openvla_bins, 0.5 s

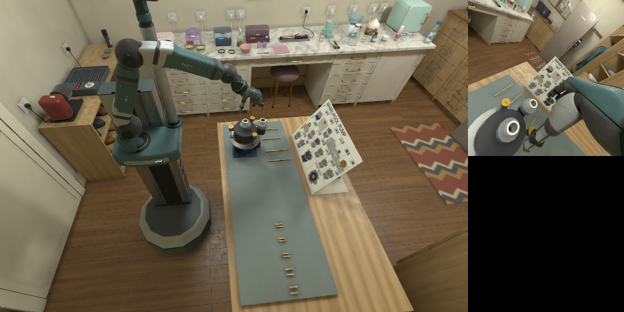R 86 -229 1108, 1 63 78, 98 -16 12, 68, tips 15 -10 124, 15 102 125, 6 44 74. Base. Camera 1921, 0 -63 -78

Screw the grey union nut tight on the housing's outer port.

80 116 96 129 130 129 179 128 128 128 128 128 128 128 128 128 128 128 128
